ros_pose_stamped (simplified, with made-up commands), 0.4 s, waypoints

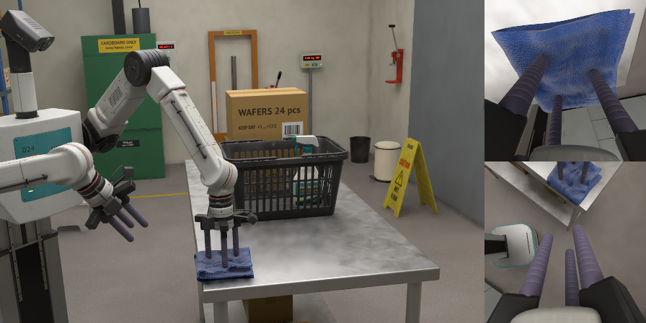R 574 -61 187, 12 59 -80, 74 49 47, 40. L 644 191 26, 5 -4 -100, 71 -70 6, 76. Camera 1529 -862 668, -59 77 -25, 80 60 -3
right_pose: {position: {x: 0.5742, y: -0.0611, z: 0.1871}, orientation: {x: -0.404, y: -0.859, z: -0.306, w: 0.074}}
right_gripper: {position: 0.0395}
left_pose: {position: {x: 0.6443, y: 0.1905, z: 0.0257}, orientation: {x: 0.923, y: 0.384, z: 0.014, w: 0.029}}
left_gripper: {position: 0.0758}

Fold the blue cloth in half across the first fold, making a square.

right_pose: {position: {x: 0.5743, y: -0.0608, z: 0.1871}, orientation: {x: -0.404, y: -0.859, z: -0.306, w: 0.074}}
left_pose: {position: {x: 0.6526, y: 0.1816, z: 0.0253}, orientation: {x: 0.923, y: 0.384, z: 0.014, w: 0.028}}
left_gripper: {position: 0.0974}
